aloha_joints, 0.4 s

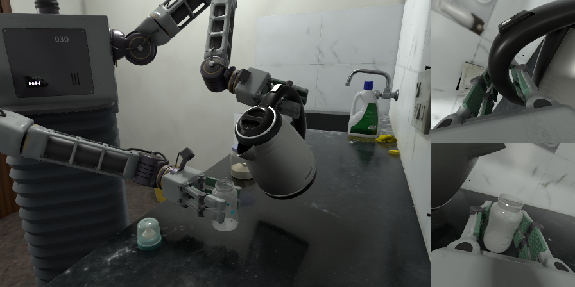R joints 67 -15 -112 66 -25 -51 -66, 569 374 82, 78 61 -12, 61 -79 -1, 52. L joints 0 132 -33 137 10 -66 -85, 482 590 268, 70 65 -28, 35 -66 -66, 32. Torso joints 360. Camera 1088 193 377, -91 29 -29, 31 95 -3
[0.001, 2.306, -0.574, 2.397, 0.174, -1.143, -1.489, 0.29, 1.167, -0.265, -1.946, 1.144, -0.437, -0.885, -1.160, 0.46, 0.360]

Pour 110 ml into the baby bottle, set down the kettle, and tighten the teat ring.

[-0.095, 2.322, -0.422, 2.414, 0.254, -1.270, -1.622, 0.20, 1.167, -0.265, -1.944, 1.145, -0.429, -0.893, -1.167, 0.37, 0.360]
